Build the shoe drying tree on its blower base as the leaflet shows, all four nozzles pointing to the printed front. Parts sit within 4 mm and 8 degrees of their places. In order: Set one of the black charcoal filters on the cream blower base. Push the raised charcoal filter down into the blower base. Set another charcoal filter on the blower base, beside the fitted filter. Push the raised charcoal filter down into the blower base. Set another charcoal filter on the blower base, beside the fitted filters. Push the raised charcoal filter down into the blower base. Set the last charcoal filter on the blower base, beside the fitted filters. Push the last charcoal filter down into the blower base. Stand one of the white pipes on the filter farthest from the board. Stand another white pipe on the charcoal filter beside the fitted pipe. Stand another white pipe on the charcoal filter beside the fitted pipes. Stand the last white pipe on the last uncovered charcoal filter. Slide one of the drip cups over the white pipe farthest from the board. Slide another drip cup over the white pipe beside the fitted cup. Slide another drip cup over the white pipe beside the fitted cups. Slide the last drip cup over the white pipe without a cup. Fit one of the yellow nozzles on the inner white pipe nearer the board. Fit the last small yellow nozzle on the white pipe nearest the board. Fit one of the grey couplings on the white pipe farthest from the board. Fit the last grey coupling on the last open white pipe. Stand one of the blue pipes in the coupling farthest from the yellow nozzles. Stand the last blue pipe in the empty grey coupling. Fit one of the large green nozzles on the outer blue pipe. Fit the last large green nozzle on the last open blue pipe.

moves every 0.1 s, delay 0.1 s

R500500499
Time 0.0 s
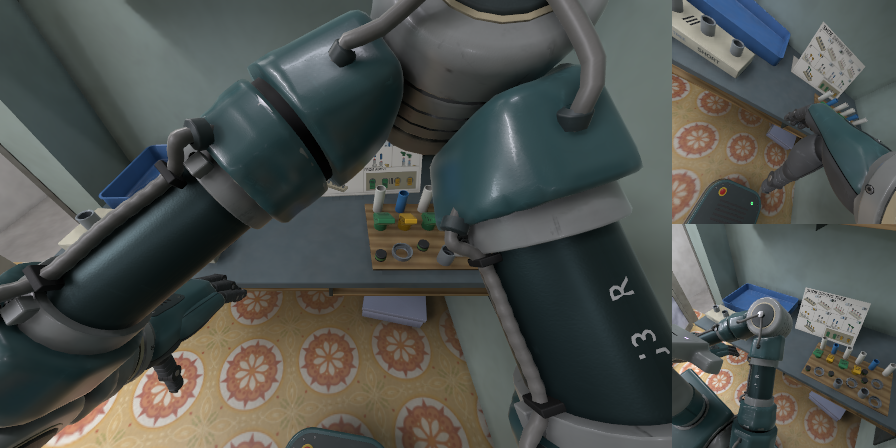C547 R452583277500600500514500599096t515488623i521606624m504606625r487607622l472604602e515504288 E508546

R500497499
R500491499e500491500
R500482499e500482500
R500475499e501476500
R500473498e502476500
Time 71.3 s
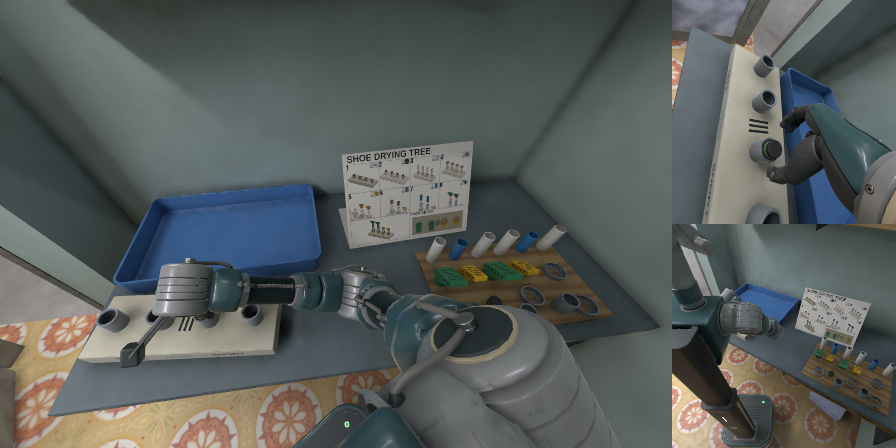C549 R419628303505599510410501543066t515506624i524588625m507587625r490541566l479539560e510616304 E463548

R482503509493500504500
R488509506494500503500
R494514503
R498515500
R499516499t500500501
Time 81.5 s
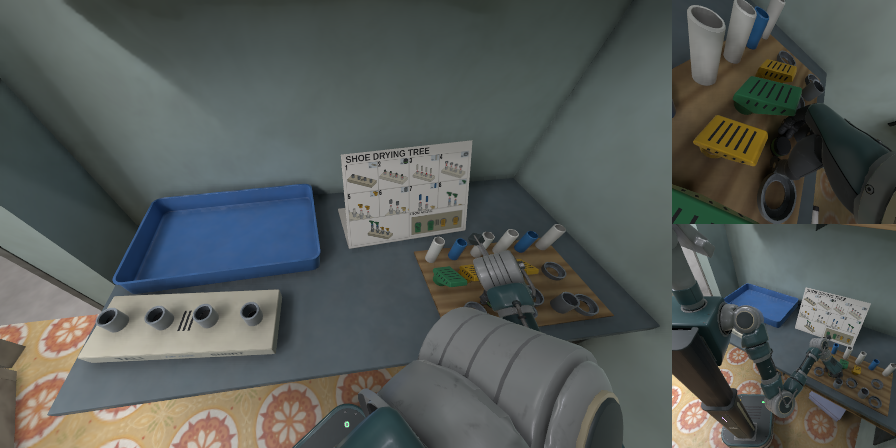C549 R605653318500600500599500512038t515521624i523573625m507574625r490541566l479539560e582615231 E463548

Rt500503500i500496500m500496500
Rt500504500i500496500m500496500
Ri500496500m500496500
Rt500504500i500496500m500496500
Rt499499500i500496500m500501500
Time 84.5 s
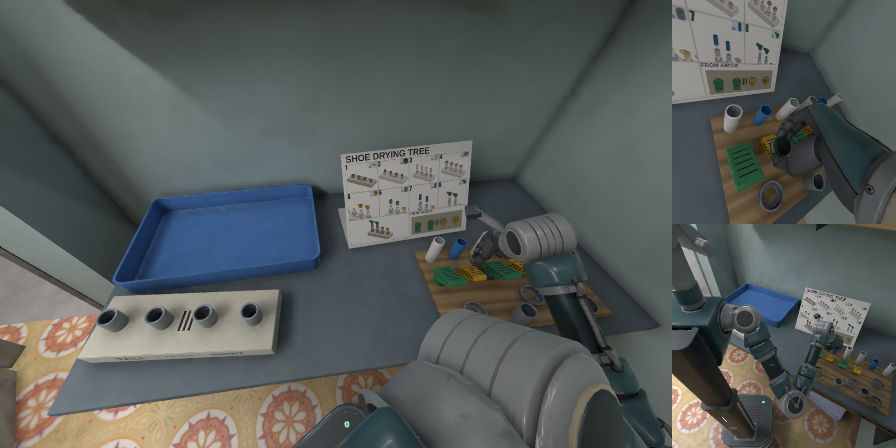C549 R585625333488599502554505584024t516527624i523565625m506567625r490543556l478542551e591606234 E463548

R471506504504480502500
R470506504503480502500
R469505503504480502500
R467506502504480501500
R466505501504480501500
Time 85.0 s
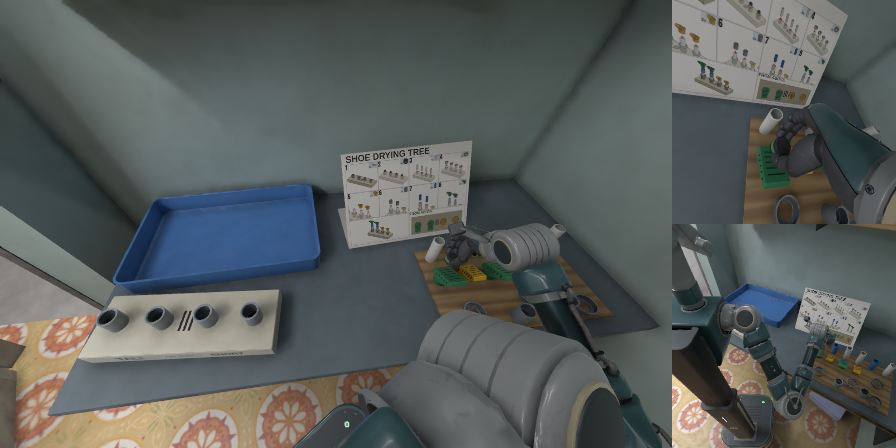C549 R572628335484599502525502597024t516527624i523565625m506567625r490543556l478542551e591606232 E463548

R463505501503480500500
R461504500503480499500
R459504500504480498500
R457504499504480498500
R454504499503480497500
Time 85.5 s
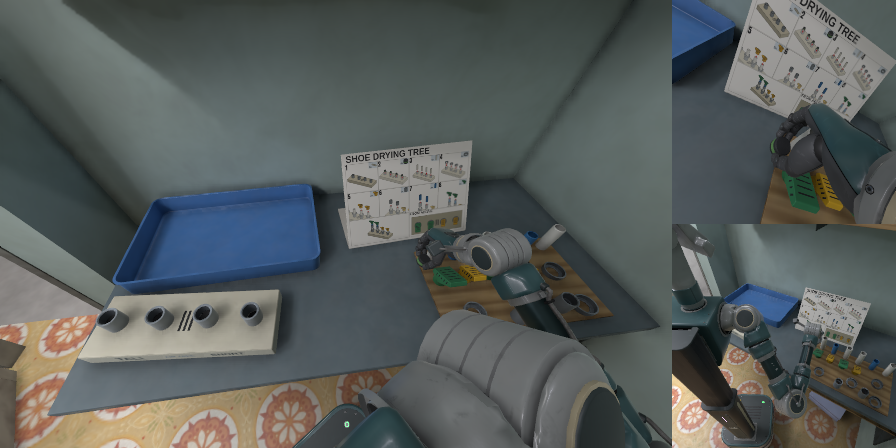C549 R554631335484599502490496599024t516527624i523565625m506567625r490543556l478542551e592606234 E463548

R451504498502480496500
R449504498502480495500
R448504497502480495500
R447503496501480495500
R447502495500480495500
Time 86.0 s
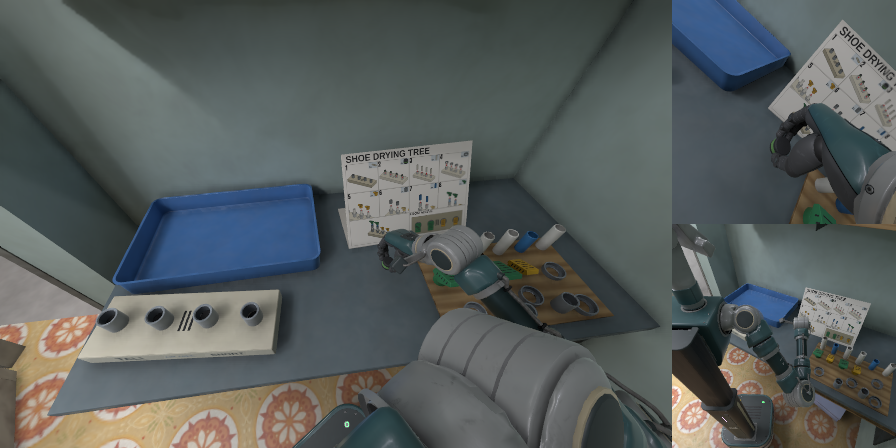C549 R530633334491600502456494590024t516527624i523565625m506567625r490543556l478542551e594606247 E463548

R446502495500481495500
R443502494500482496500
R440502492500486497500
R439501491499491498500
R439500490499495499500
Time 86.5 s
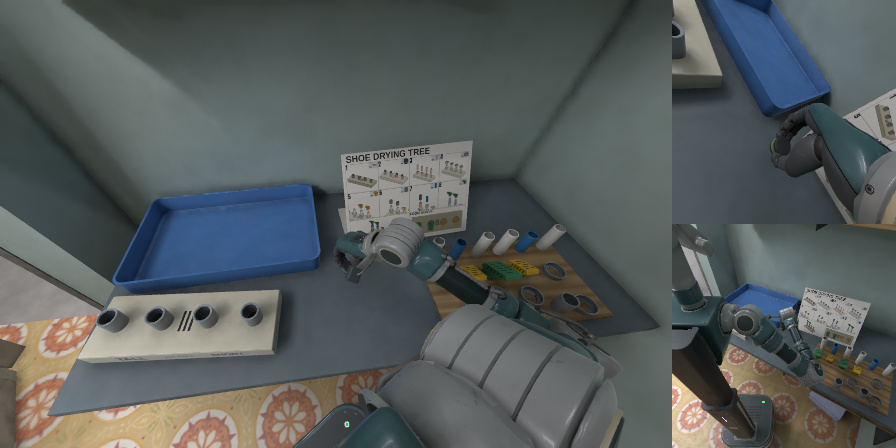C549 R503635331499600501430499572024t516527624i523565625m506567625r490543556l478542551e589608273 E463548

R439499488
R439497485500499501500
R440496483
R442493480
R445489475
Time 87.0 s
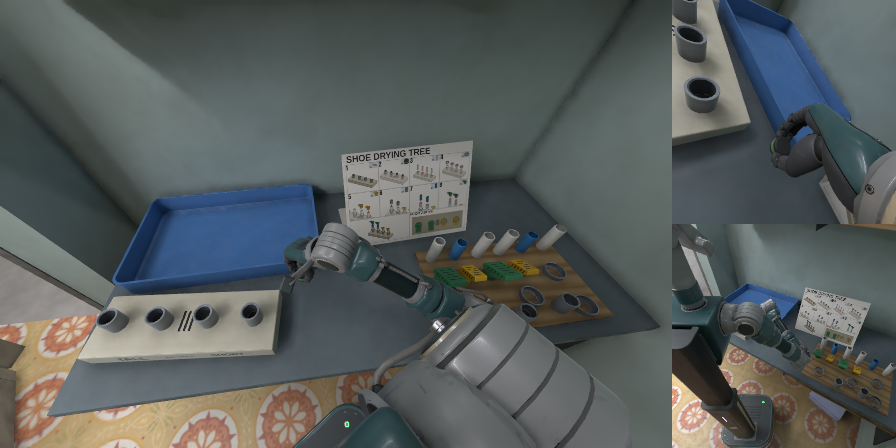C549 R471634324501600500427500569024t516527624i523565625m506567625r490543556l478542551e558622290 E463548

R453483469
R464477464
R475477463t500514496
R481481466
R486492473500499500500
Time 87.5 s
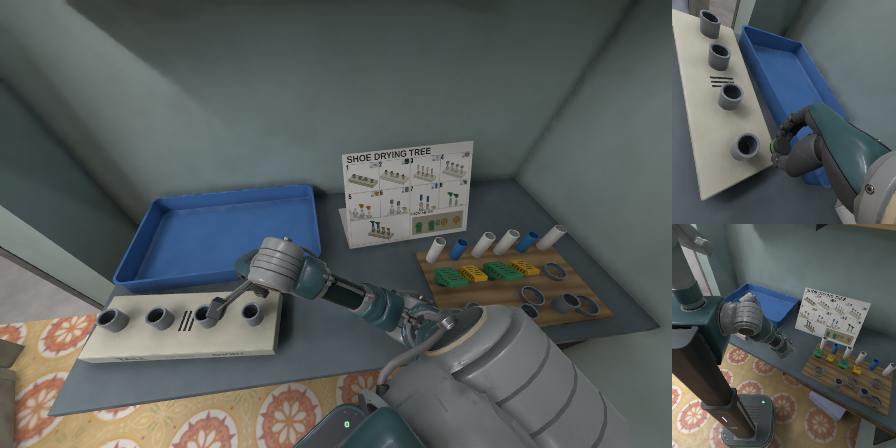C549 R453626311500600500428500569024t516527624i523565625m506567625r490543556l478542551e537626292 E463548

R491505484
R497512492
R500508497
hold
hold
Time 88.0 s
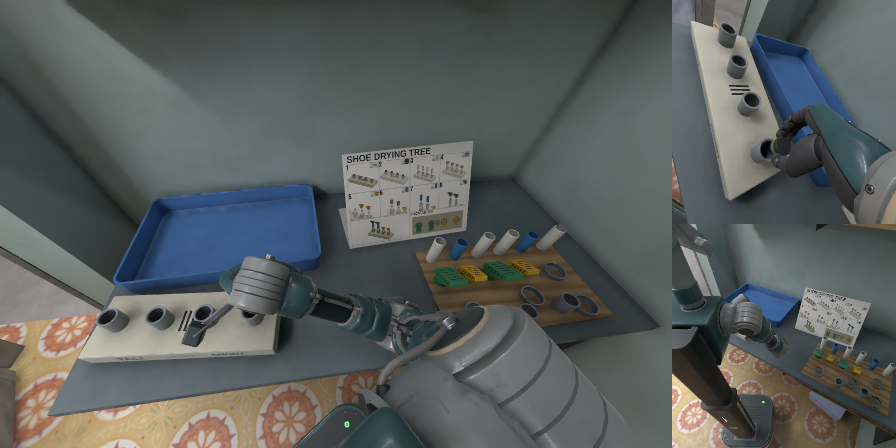C549 R449627303500600500427500569024t515527624i523565625m506567625r490543556l478542551e533628289 E463548

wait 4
R500500498
hold
hold
R500500498
hold
hold
R499504498
R498508497
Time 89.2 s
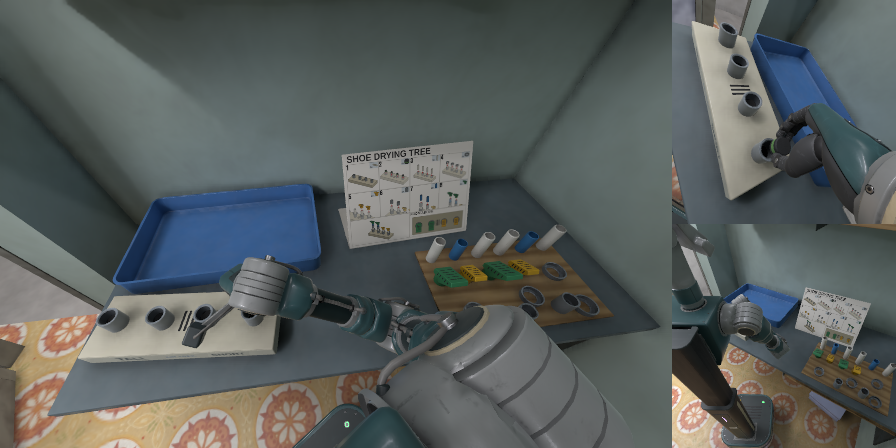C549 R449628303500600500427500569024t515527624i523565625m506567625r490543556l478542551e533628289 E463548

R498510497
R498510497
R499509498
R500508499
R500506499
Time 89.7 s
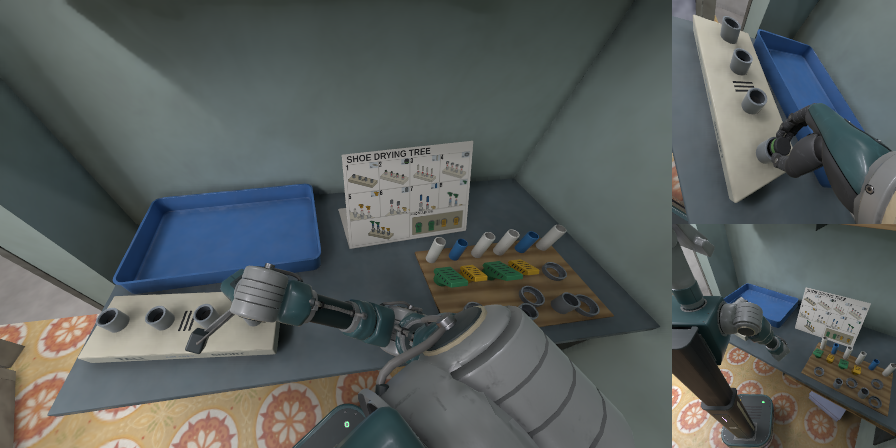C549 R449632302500600500427500569024t515527624i523565625m506567625r490543556l478542551e535629287 E463548

R500506498
R499504498
R499503499
hold
hold
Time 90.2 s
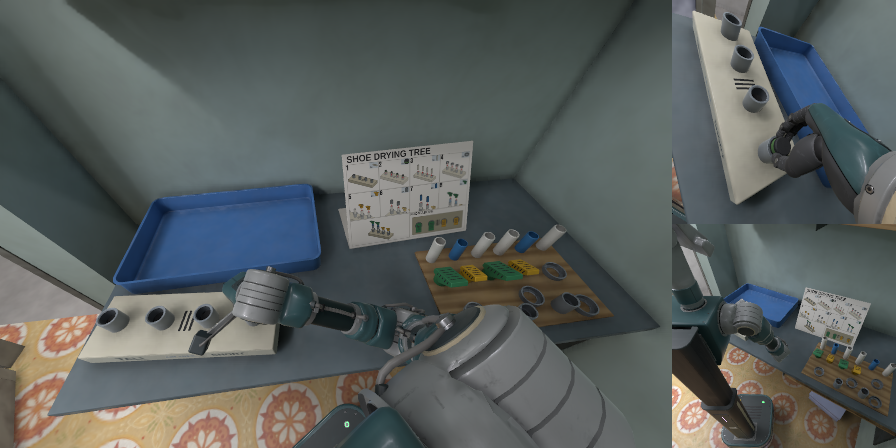C549 R448635303500600500427500568024t515526624i523565625m506566625r490543556l478542551e536629287 E463548

Rt501511498i500496499m500494498
Rt500504499i500499499m500498499
Rt500499500i500501500m500501500
R500501498t500499500i500501500
Rt500499500i500502500m500502500
Rt500498500i500503500m500503500
Rt500494500i500507500m500507500r500499501l500499501
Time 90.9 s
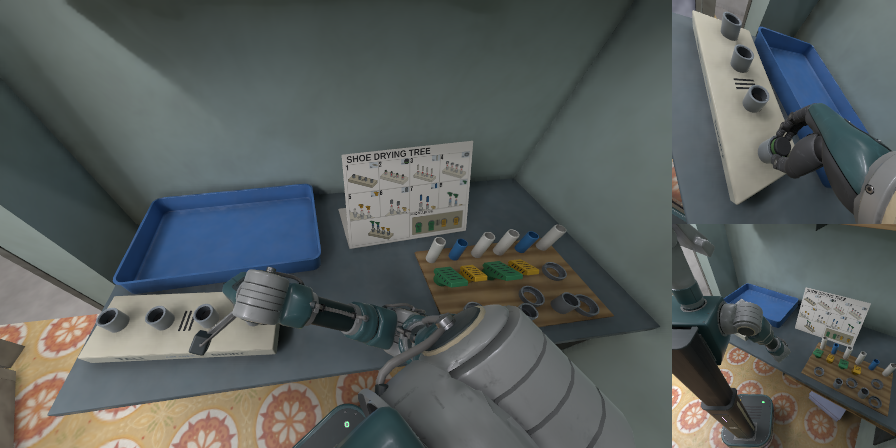C549 R448635303500600500427500569028t515524624i524567625m506568624r490543556l478542551e536629286 E463548

Rt500489500i500512500m500514501r500499502
Rt500485500i500516500m500521500r500498506l501498505
Rt500487500i500514500m500516500r500499504l501499504
R500499499i500509500m500507500l501498504
Rr500498503l500500504
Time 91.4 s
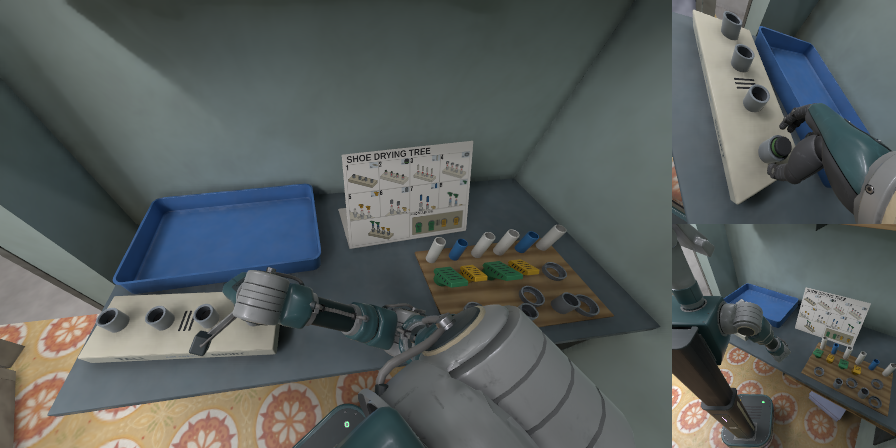C549 R449635302500600500427500568064t515508624i524585625m506589625r490541561l479540555e537629286 E463548

Rm500498500r500498503l500500504
Rm500499500r500499503
R500498499
R500491499r500501501
R499483499r500501501
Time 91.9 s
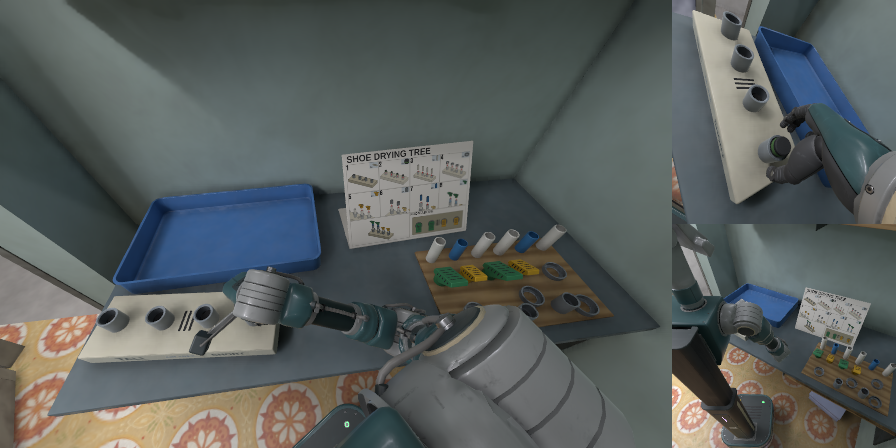C549 R449634303500600500427500569067t515506624i524587625m506588625r490540565l478539560e536629287 E463548

R494481503r500501501
R489485509
R484492514r500500501
R483499515
R487506511
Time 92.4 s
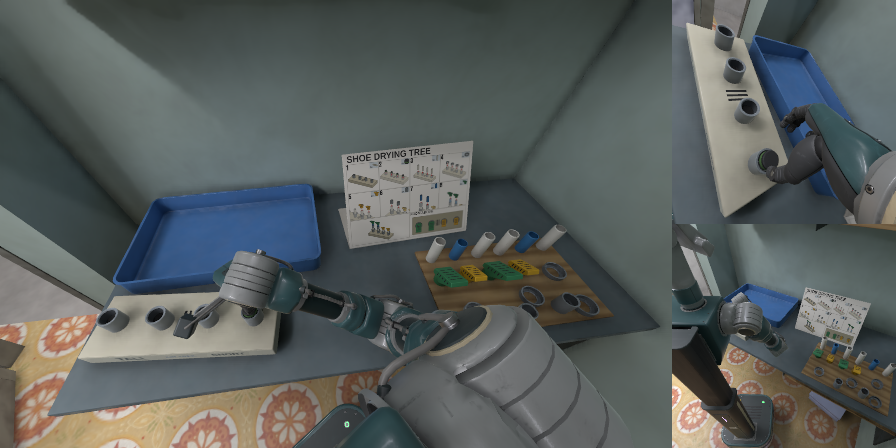C549 R443628308500600500427500569067t515506624i524587625m506588625r490540566l478539560e528627291 E463548

R492511506
R497514501
R499516500
R500518499
R500518499
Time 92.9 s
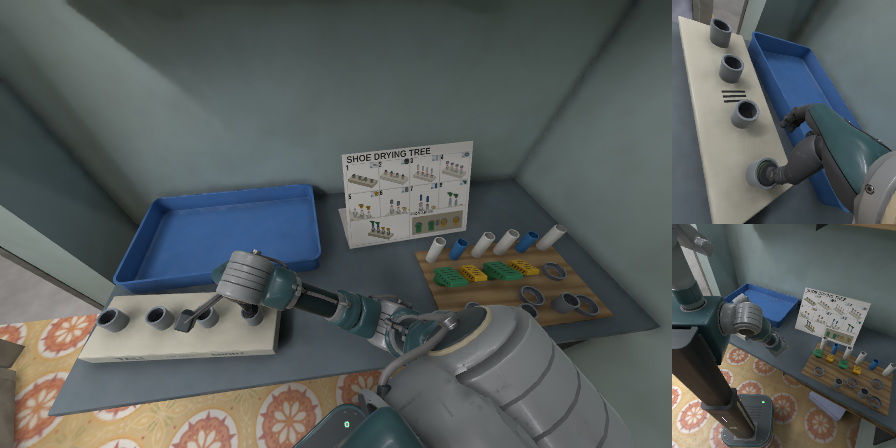C549 R441634310500600500427500569068t515505624i524587625m506588625r490540566l478539560e529628290 E463548

R500518498t500502500
R500516499
R500513499
R500509499
R501507498
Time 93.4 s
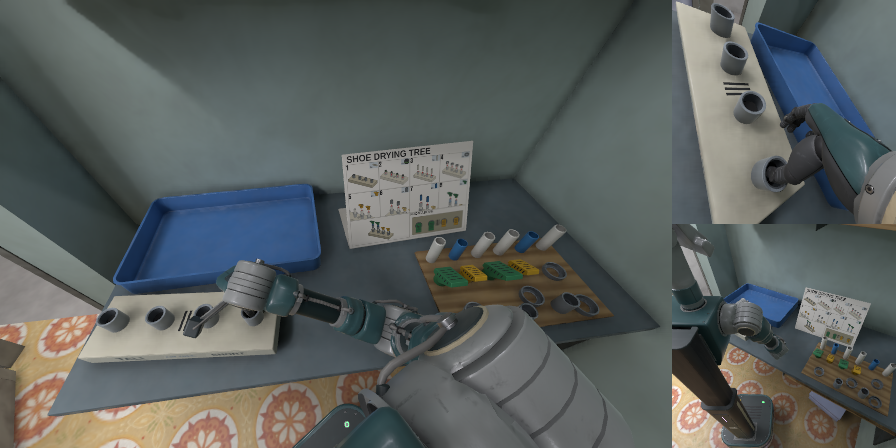C549 R441640310500600500427500568067t515505624i524587625m506588625r490540566l478539560e532629288 E463548

hold
hold
R500493498t500505500i500497500m500497500
R502479500t500507500i500494500m500492500
R507466509m500495500
R515464519t500505500i500495500m500495500
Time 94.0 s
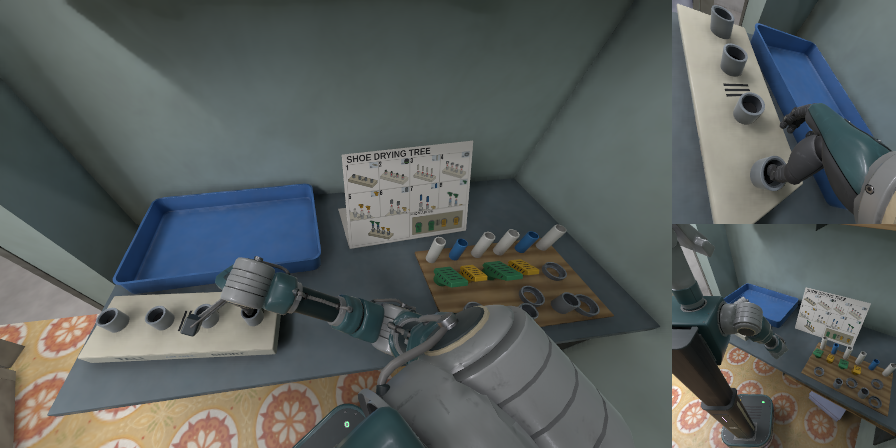C549 R441635310500600500427501569057t515511624i524583625m506583625r490540566l478539560e530628290 E463548

R525474532499500500500t500501500i500499500m500500501
R533487541498500500500t500505500i500498500m500498500r500500499l500500499
R540495543497500500500t500501500i500498500m500498500r499500500l501500500
R545497539497500500500t500502500r499500500
R549497533496500500500t501507500i500495500m500496500r500500498l500500499
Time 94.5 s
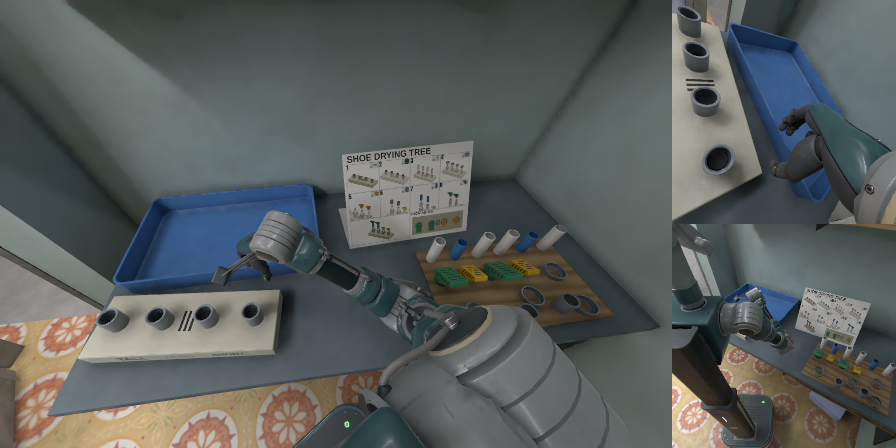C549 R456626328500600497427502568049t515515624i524579625m506580625r490540566l479539559e543622298 E463548

R552497529496500500500t500501500i500499500m500499500r501500500l500499500
R554497526496500500500t500506500i500497500m500496500r500500499l500500499
R556497524496500500500t500497500i500501500m500501500r500500501l500500501
R557497522497500500500m500501500
R557497520498500500500m500501500
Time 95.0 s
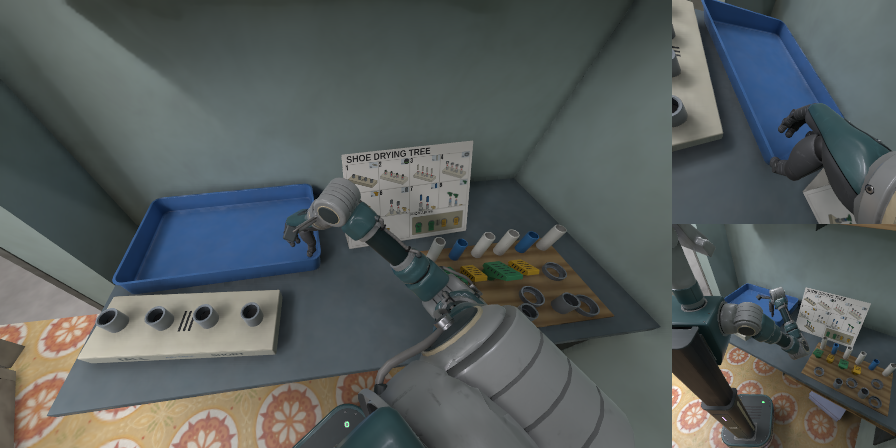C549 R483625342500599489427507568043t515519624i524577625m506577625r490540565l478539559e565615296 E463548

R557498519
R557497518501500500500e532489481
R558497516502500499500e527492479
R558497514503501499500
R558497513504501499500
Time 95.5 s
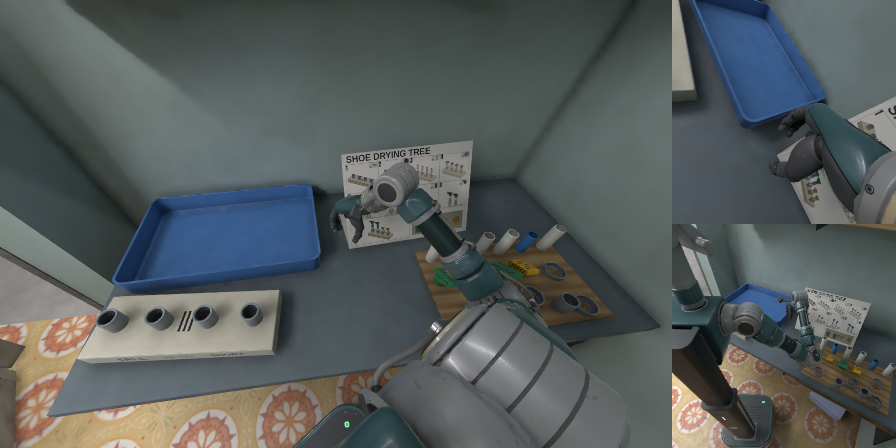C549 R509623351499599489427507568046t515516624i524578625m506577625r490540566l478539560e579610289 E463548

R559497511505500499500
R560497509505500499500
R560497506504500499500
R560497502504500499500
R559497497504500499500
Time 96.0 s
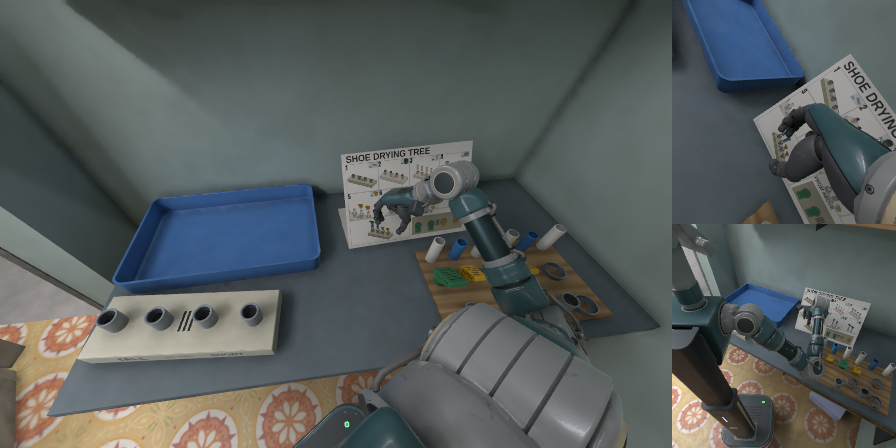C549 R538621357500600496427502568046t515516624i524578625m506577625r490540566l478539560e587608277 E463548

R557498492
R552499489
R544502489
R535507490
R521514494
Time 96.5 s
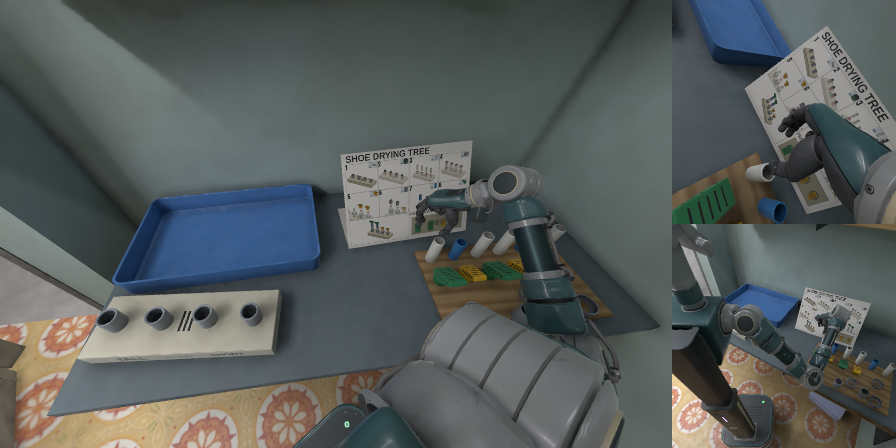C549 R565621355500600500427500568046t515516624i524578625m506577625r490540566l478539560e591608267 E463548

R509517497
R501513499
hold
hold
R499499499
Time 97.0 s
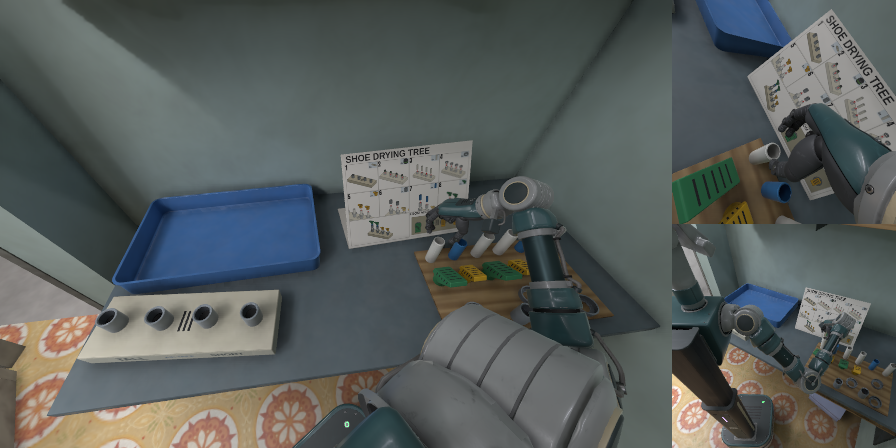C549 R571627353500600500427500568046t515516624i524578625m506577625r490540566l478539560e591609263 E463548

R499499499501500500500
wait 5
R499500500
hold
hold
hold
R500506498
R502513498
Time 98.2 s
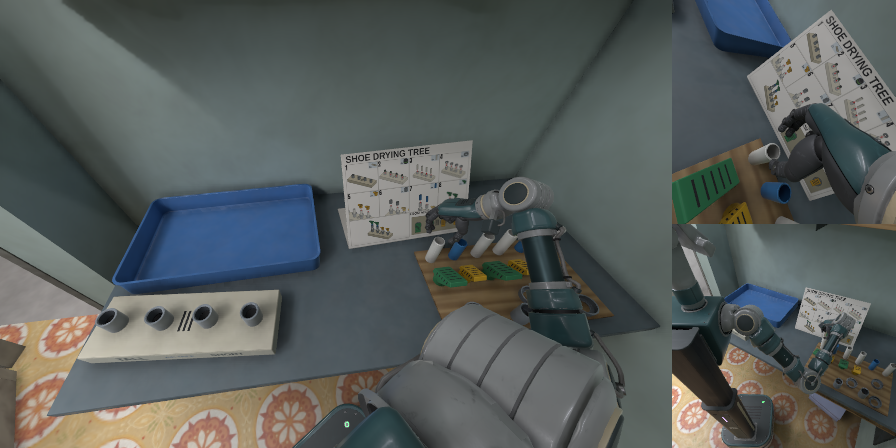C549 R571627353500600500426500568046t515516624i524578625m506577625r490540566l478539560e590610263 E463548

R502518498
R502518499
R500515499
R499512499
R499506499
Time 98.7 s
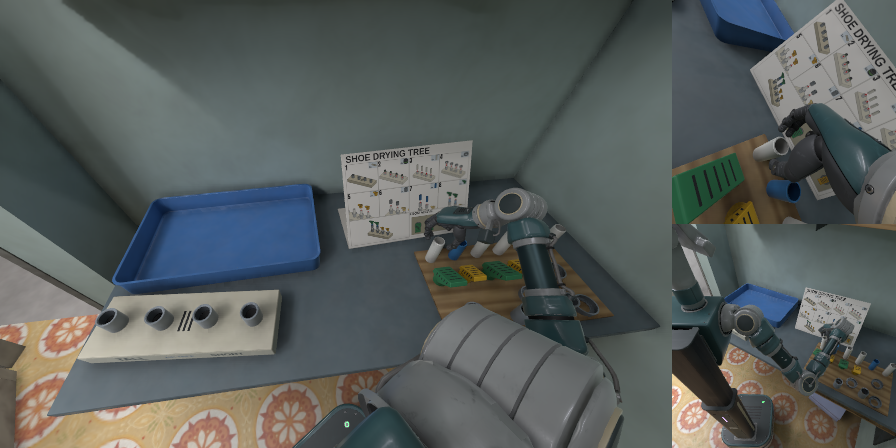C549 R572634353500600500426500568046t515516624i524578625m506577625r490540566l478539560e589611261 E463548

hold
hold
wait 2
Rt500505500i500495500m500495500
hold
Ri500495500m500495500
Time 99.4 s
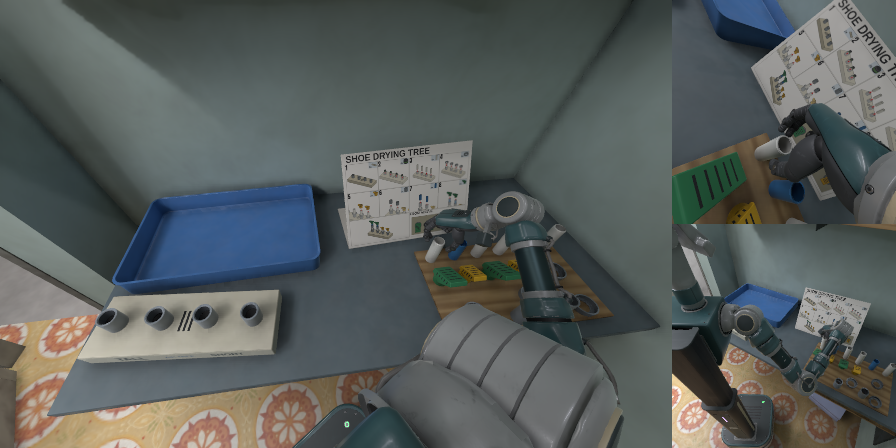C549 R572636353500600500426500568042t515518624i524575625m506575625r490540566l478539560e588612260 E463548

R499500499t500504500i500495500m500495500
Ri500495500m500495500
Rt500503500i500495500m500495500
Rt500503500i500495500m500495500
Rt500503500i500495500m500495500
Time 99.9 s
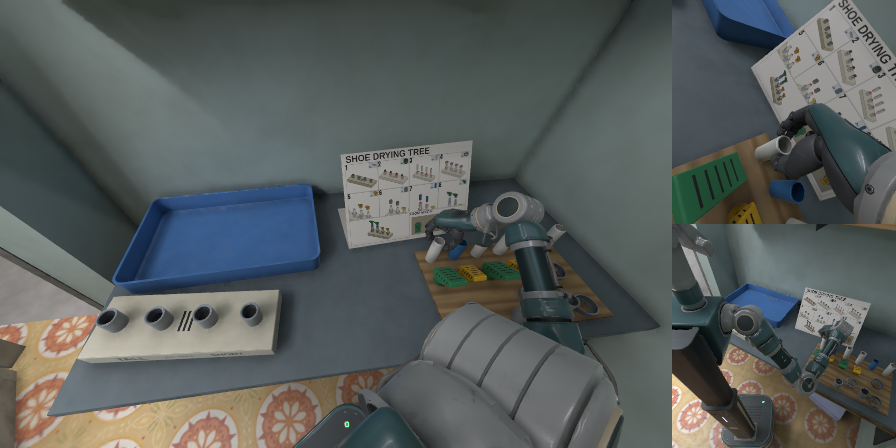C549 R572636353500600500426500568030t515523624i524568625m506568625r490540566l478539560e588612260 E463548

Rt500499500i500495500m500499500
Rt499500500i500499500m500499500
Rt500506499i499499499m500497499l501500499
Rt501512498i499497499m500495498r500500497l501500497
R499496499t501511498
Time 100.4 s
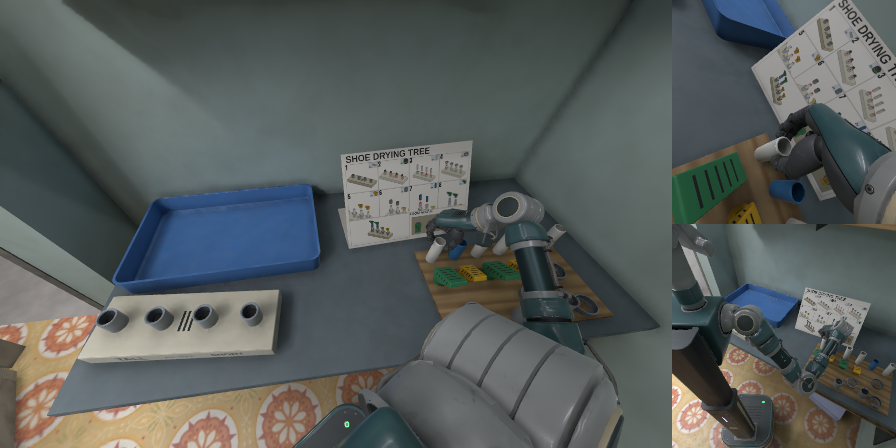C549 R572636353500600500426500568027t515523624i524564625m506565626r490540566l478539560e588612260 E463548

R499489499i500496499m500495498r500500497l501500497
R499481500i500495499r500500497l501501497
R498477499
R492472499t500510498m500494498r500500497l500500498
R481466498i499496499r500500497l500500498
